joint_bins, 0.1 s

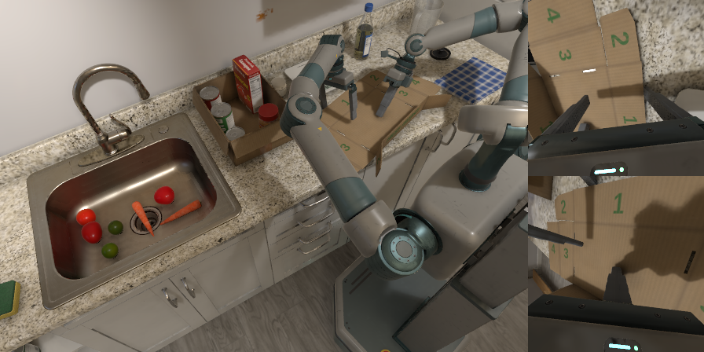R joints -36 123 29 120 139 -51 24, 477 -258 165, -4 52 -86, 7 -85 -52, 0. L joints 105 -7 -98 60 -60 93 -19, 587 -147 177, -22 -2 -98, 97 8 -22, 128. Torso joints 567. Base. Camera -28 635 1113, 49 -33 -81, -64 -77 -8

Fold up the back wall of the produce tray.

128 128 128 128 128 128 128 0 129 128 129 128 129 129 128 255 128 128 128 128
